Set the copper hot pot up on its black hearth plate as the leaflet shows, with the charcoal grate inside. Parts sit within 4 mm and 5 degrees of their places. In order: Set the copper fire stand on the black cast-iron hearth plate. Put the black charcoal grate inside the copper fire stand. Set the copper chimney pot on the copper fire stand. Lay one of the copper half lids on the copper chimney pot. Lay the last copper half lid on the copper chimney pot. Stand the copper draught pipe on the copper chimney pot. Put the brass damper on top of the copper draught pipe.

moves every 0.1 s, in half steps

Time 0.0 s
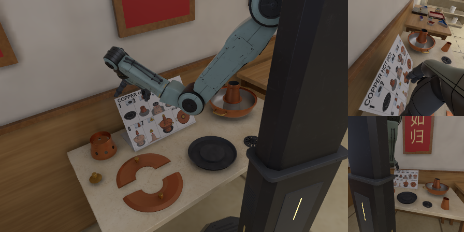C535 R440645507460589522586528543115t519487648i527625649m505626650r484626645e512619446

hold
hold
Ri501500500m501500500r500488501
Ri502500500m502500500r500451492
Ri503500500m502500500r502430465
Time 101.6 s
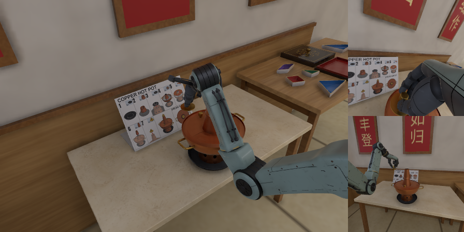C535 R508628462474593525528483595012t520538649i531570650m508569649r487552567e552650377

R565456549499522498500
R572456551499522498500
R575458555499514498500
R578466558499506498500
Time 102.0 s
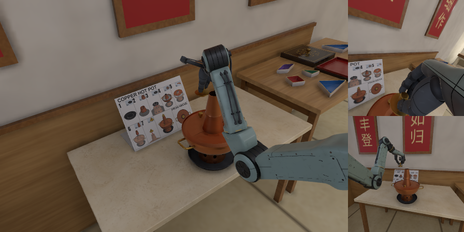C535 R525619474478594527539483590012t520538649i531570650m508569649r487552567e554643387

R575480555
R565496549
R544514532
R523524517
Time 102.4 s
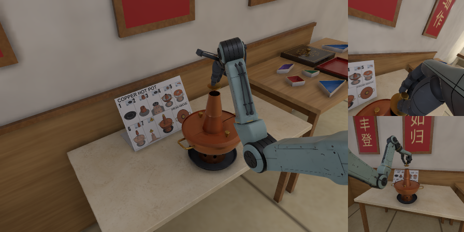C535 R537620483478594527540484590012t520538649i531570650m508569649r487552567e562641394

R508520506
hold
hold
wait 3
R499498498
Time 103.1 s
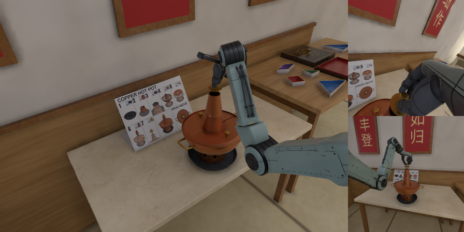C535 R537622484479594527540483590012t520538649i531570650m508569649r487552567e564643393

hold
R499498498
hold
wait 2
R500510500499500502500
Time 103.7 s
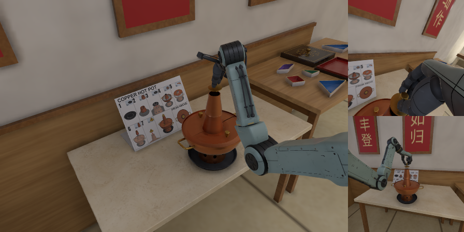C535 R537622484478594527540483590012t520538649i531570650m508569649r487552567e564643392

R500520500
R500522500
R500518500501500502500
R499518498
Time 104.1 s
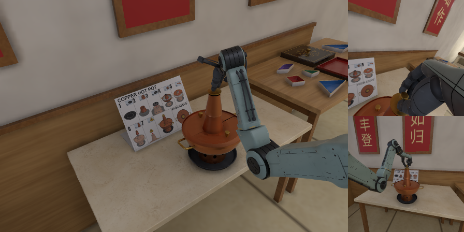C535 R537626484477594527540484590012t520538649i531570650m508569649r487552567e565645391

R502516499
R500510500
hold
hold
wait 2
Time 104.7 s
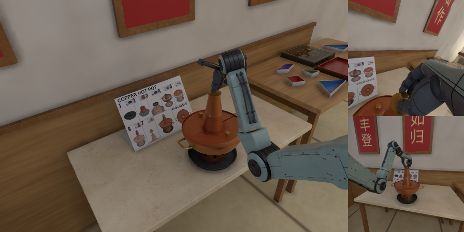C535 R537628484477594527540484590012t520538649i531570650m508569649r487552567e565647389

Rt501510497i499494498m500497499
Rt499500500i500499500m500499500
Rt500499500i500501500m500501500
hold
Rt501500500i500501500m500501500
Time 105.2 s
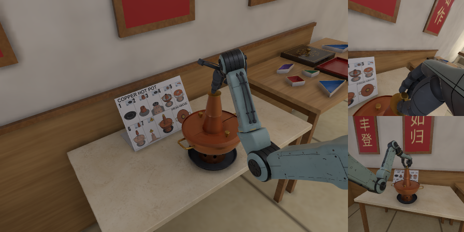C535 R537628484477594527540484590016t520536649i531572651m508570650r487552567e565647389

Rt500499500i500501500m500502500
Rt500496500i499505500m500506500r500500501
Rt500491499i499511499m500512499r500498505
Rt500494500i499509499m500509500r500499506
Rt500498500i500505500r500499506
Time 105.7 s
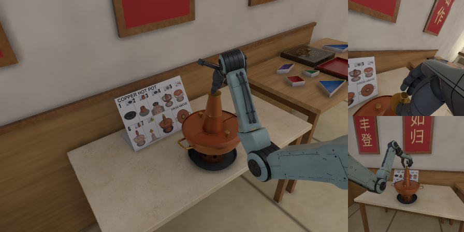C535 R537628484477594527540484590033t520529648i530581650m508581649r487551572e565647389

Rt500502500r500499506
Ri500499500r500498505
R499488498t500497500i500503500m500504500r500498504
R499466498i500504500
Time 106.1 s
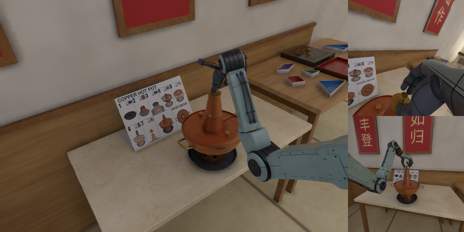C535 R537627483477594527540484590033t520530648i531582650m508582650r487549578e565646390

R487450491
R469448477t500495500i500505500m500504500
R450458462t500497500i500502500m500503500
R432470448t500495500i500505500m500505500
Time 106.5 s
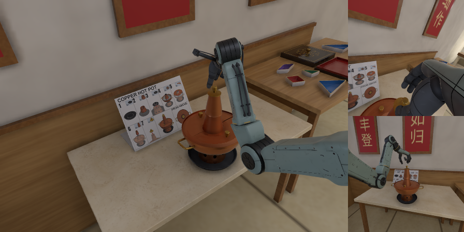C535 R531617479477593527540484590044t520525649i531588650m508588650r487548579e559641392

R425484444t500493500i500507500m500507500
R425492445t500492500i500508500m500508500
R438496453m500505500
R453498463
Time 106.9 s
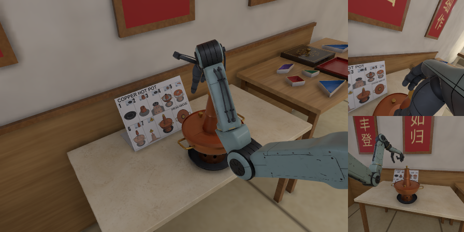C535 R515614467477593527540484590060t520517649i531596650m508596650r487548579e548640386

R469498477
hold
hold
hold
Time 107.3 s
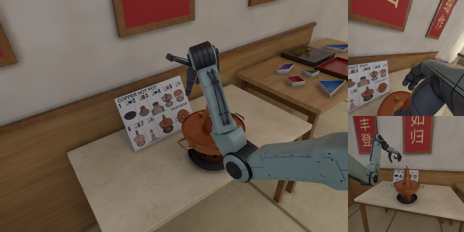C535 R511614464477594527540484590061t520516649i531596650m508596650r487548579e546640384

hold
hold
hold
hold
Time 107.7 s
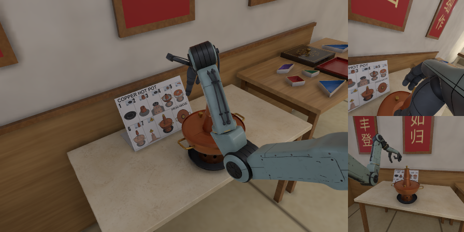C535 R511614464477594527540484590061t520516649i531596650m508596650r487548579e546640384

hold
hold
hold
hold
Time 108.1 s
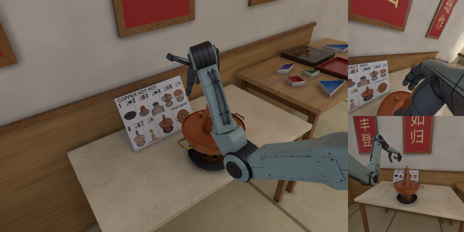C535 R511614464477594527540484590061t520516649i531596650m508596650r487548579e546640384

done
